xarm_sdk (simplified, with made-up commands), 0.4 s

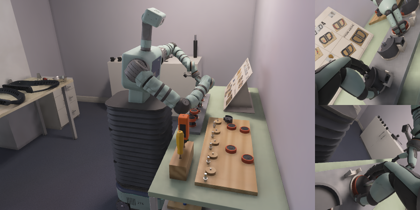R 362 106 38, 0 -1 -100, -50 87 -1, 45, tips 13 11 105, 20 68 106, 5 67 105. L 353 301 53, 0 -2 -100, -92 40 -1, 35, tips 13 -15 104, 20 -63 105, 5 -62 105. Base. Camera 542 -1339 661, -29 87 -40, 96 29 -5
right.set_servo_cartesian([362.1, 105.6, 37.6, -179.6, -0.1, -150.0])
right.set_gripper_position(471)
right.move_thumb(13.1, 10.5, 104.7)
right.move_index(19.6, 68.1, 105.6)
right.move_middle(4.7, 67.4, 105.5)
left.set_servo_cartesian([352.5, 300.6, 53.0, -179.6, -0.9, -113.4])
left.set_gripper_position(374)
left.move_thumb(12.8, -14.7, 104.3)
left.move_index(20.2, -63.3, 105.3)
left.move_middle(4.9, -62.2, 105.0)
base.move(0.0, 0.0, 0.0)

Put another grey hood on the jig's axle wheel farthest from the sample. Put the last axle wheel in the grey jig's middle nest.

right.set_servo_cartesian([362.0, 105.6, 37.1, -179.6, -0.1, -149.8])
right.set_gripper_position(550)
right.move_thumb(13.1, 6.1, 104.7)
right.move_index(19.7, 72.2, 105.6)
right.move_middle(4.6, 72.1, 105.4)
left.set_servo_cartesian([352.5, 300.8, 52.6, -179.6, -0.9, -113.4])
left.set_gripper_position(450)
left.move_thumb(12.9, -10.8, 104.4)
left.move_index(20.4, -67.6, 105.4)
left.move_middle(4.9, -66.4, 105.1)
base.move(0.0, -0.1, 0.0)
